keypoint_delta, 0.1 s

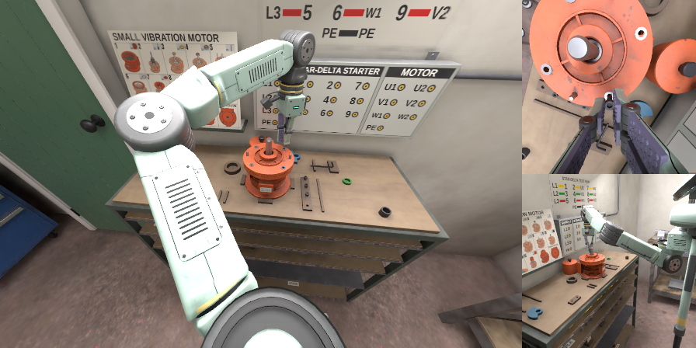R 82 312 506, 0 100 0, -30 0 95, 10. Base. Head 9 43. Camera 494, 0 68 73, 100 0 0

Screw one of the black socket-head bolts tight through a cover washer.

R499502500499500504501500496
